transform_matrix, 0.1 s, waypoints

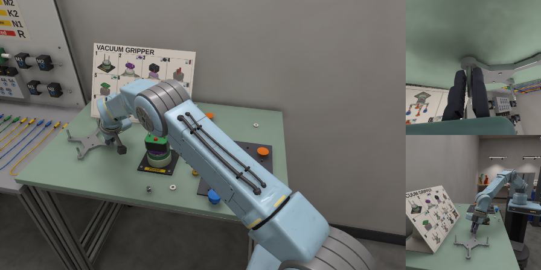R 782 -240 30, 42 -10 -90, 23 97 0, 11. Base. Camera 149 261 651, 35 -70 -62, -89 -46 2
matrix: -0.879 0.227 0.418 0.782 0.204 0.974 -0.100 -0.240 -0.430 -0.003 -0.903 0.030; gripper: 0.011
base: 0.000 0.000 0.000

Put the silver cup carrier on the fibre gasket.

matrix: -0.879 0.227 0.420 0.783 0.204 0.974 -0.101 -0.241 -0.432 -0.003 -0.902 0.030
